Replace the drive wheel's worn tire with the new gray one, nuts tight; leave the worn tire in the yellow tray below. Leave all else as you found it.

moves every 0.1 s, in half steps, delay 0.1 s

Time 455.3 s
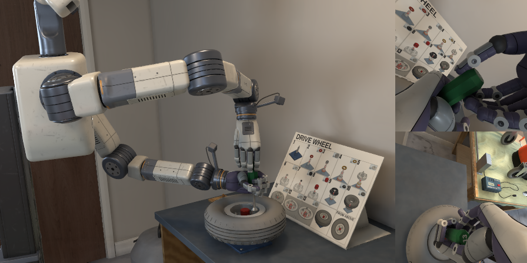C513 R533609606502594533495533406026t515527624i521567625m503568626r487563621l473565609e499531545 L540623594547503412412494453000t510482620i519469583m506467582r491470578l482467571e422617660

R502500500502448500500t500496500i500504500m500504500r500505500l500505500
R504500499500416500500t500495500i500507500m500506500r500511500l500511500e499490479
R506500501500392500500t500495500i500505500
R505500503500380500500t500497500i500502500m501502500r500506500e498486468
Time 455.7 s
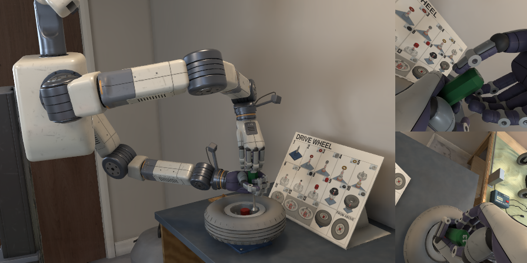C513 R533609607487594531535534413036t515522624i521573625m503573626r487571621l473573610e499529541 L540623594547503412412494453000t510482620i519469583m506467582r491470578l482467571e422617660

R505500505500374500500
R503500505500374500500
R500500506500374500500m500499500e497504462
R500500506500374500500
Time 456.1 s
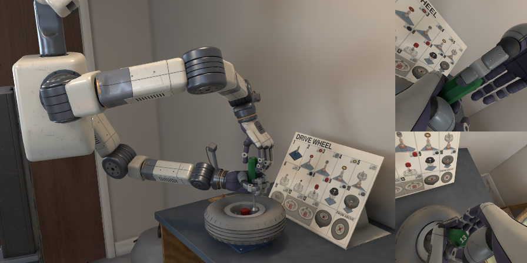C513 R533609607467594511589534470039t515520624i521574625m504575626r487574621l473576609e499529534 L540623594547503412412494453000t510482620i519469583m506467582r491470578l482467571e422617660

R499500506500374500500e499510473
R499500506500376500500
R497500503500378500500
R495500503500382500500
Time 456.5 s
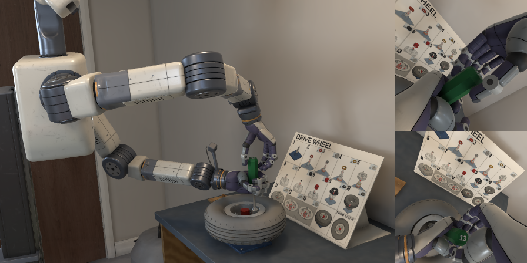C513 R533609607471594482580534549039t515520624i521574625m504574626r487574621l473576609e499533529 L540623594547503412412494453000t510482620i519469583m506467582r491470578l482467571e422617660

R495500503500380500500e502530499
R495500503500378500500
R493500502500378500500
R494502500500378500500e503530519
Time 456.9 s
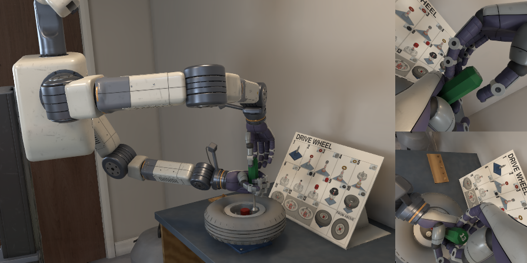C513 R533609607494594466518535592039t515520624i521574625m504574626r487574621l473576609e499539530 L540623594547503412412494453000t510482620i519469583m506467582r491470578l482467571e422617660

R495500497500378500500
R495500497500374500500e505516538
R495500497500372502500
R495500497500374502500
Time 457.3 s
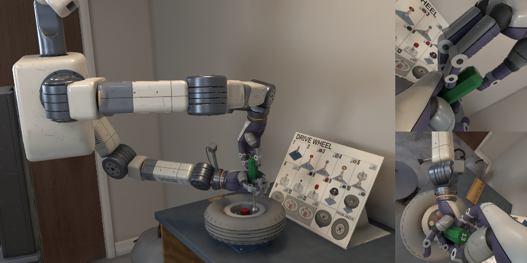C513 R533609607521594473442535574039t515520624i521574625m504574626r487574621l473576609e500543536 L540623594547503412412494453000t510482620i519469583m506467582r491470578l482467571e422617660

R497500495500374500500e502502540
R500500492500374500500
R502498492500376500500
R499502496500410502500e499496518
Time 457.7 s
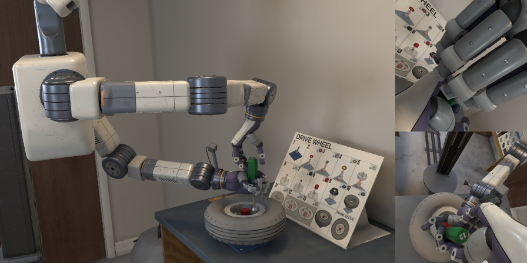C513 R533609607534594499406534503039t515520624i521574625m504574626r487574621l473576609e500544542 L540623594547503412412494453000t510482620i519469583m506467582r491470578l482467571e422617660

R500502500500454502500
hold
hold
hold
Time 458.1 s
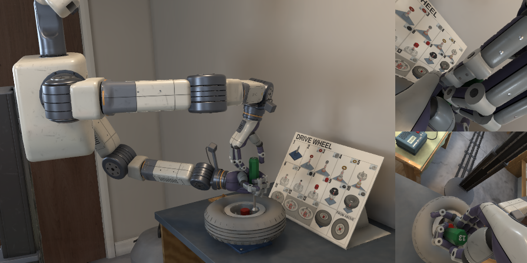C513 R533609607532594509409534474039t515520624i521574625m504574626r487574621l473576609e500543544 L540623594547503412412494453000t510482620i519469583m506467582r491470578l482467571e422617660

hold
R500500500500504498500t500505500i500495500m500494500r500495500l500496500
R500500500500512498500
R500500500500530500500i500495500m500494500r500495500l500496500
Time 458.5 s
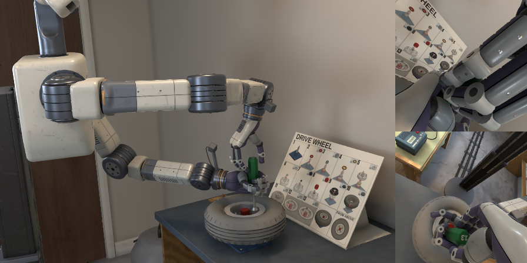C513 R533609607533594509409534476034t515522624i521571625m504570626r487571621l473574609e500543544 L540623594547503412412494453000t510482620i519469583m506467582r491470578l482467571e422617660

R500500502500550500500t500504500i500495500m500496500r500495500l500496500
R501500504500582500500t500508498i500496499m500497499r500494500l500493500e499502481
R500500506500608500500t502526492i499488496m500493497
R503500505500624500500t505540483i499481493m501489495e499496465
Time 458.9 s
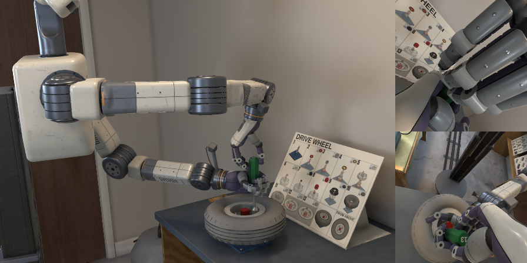C513 R533609607534594494407534516027t515525624i521567625m504568626r487565621l472567609e500544541 L540623594547503412412494453000t510482620i519469583m506467582r491470578l482467571e423618660

R503500505500626498500t505539482i499479492m501486494
R505500503500626498500t505537483i499478492m501483494r500498500l500498500e498486458
R506500501500626498500t504535485i499478493
R508500500500626498500t504531487i499480494m501484494
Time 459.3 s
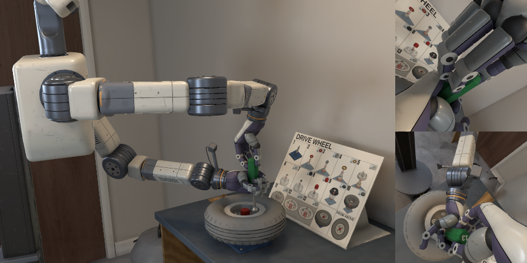C513 R533609607517594470453534581024t515529623i521567625m504570626r487562621l472564609e500542533 L540623594547503412412494453000t510482620i519469583m506467582r491470578l482467571e422617660

R509500498498624500500t503526490i499484495m501486495e497472472
R507500498498622500500t503522492i499486496m500488496e497464481
R507500498498620500500t502517495i499488497m500489497
R505500497498620500500t502515495i499490497m500489496e497460497
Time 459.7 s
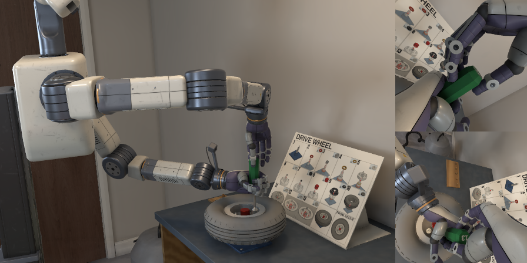C513 R533609607489594468531534589025t515528624i522567625m504569626r487561621l472564609e499536528 L540623594547503412412494453000t510482620i519469583m506467582r491470578l482467571e422617660

R505500495498620500500t501510498i499492498m500491497
R503500495498622500500t501508498i499494498
R501500494498624500500t502512497i499493498e500476523
R501500494500626500500t502516495i499492498
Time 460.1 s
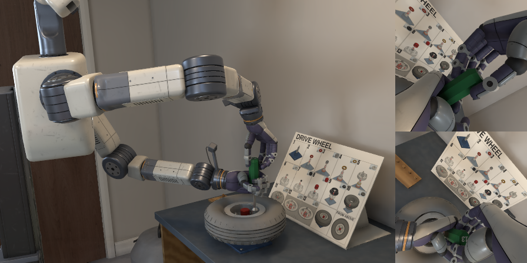C513 R533609607468594487587534536026t515526624i521567625m503568626r487561621l472563609e499530530 L540623594547503412412494453000t510482620i519469583m506467582r491470578l482467571e422617660

R501500496500626500500t502519494i499491498m501492497e501482535
R499500496500628500500t502521494i499489497m501491497
R497500495498626500500t502525492i499487496m501489496
R495500495500626500500t503527490i499485495e502502540
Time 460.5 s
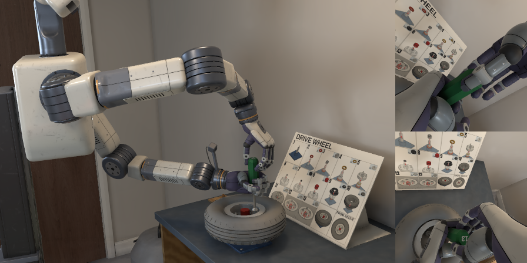C513 R534609607470594516583534456025t515527624i521567625m503568626r487561621l472563609e499528537 L540623594547503412412494453000t510482620i519469583m506467582r491470578l482467571e422617660

R495500497500626500500t503529489i500484495m501487495
R494500499500626500500t503528490e500504539
R494500499502622500500t503526491i499485496
R496500499500586500500t504524492i498488497m501488496
